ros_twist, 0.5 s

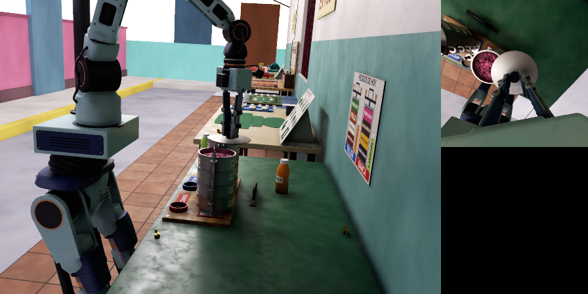R 424 35 297, 0 0 -100, 71 -70 0, 25. Base. Camera 540 -1150 548, -12 96 -25, 99 13 5

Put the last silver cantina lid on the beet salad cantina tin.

twist: {linear: {x: -0.079, y: 0.131, z: 0.002}, angular: {x: 0.00, y: 0.00, z: 0.00}}
gripper: {position: 0.000}
cmd_vel: {linear: {x: 0.000, y: 0.000}, angular: {z: 0.000}}
